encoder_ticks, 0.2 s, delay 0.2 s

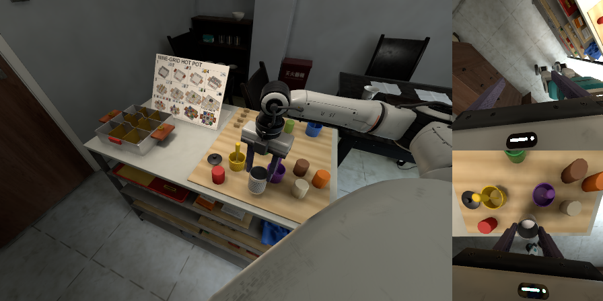R joints 45 70 -48 119 -103 95 109, 378 -340 115, 0 1 -100, -92 -39 0, 59. L joints -1 130 40 100 -40 111 -144, 301 321 497, 0 0 -100, 0 -100 0, 128. Torso joints 401. Base. Head -34 45. Camera 137 -46 573, 59 -40 -70, -57 -82 0
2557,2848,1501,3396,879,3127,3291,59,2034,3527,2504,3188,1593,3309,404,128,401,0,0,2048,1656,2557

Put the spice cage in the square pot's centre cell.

2704,2837,1543,3394,995,3276,3313,46,2034,3527,2504,3187,1593,3309,404,128,401,0,0,2048,1657,2557
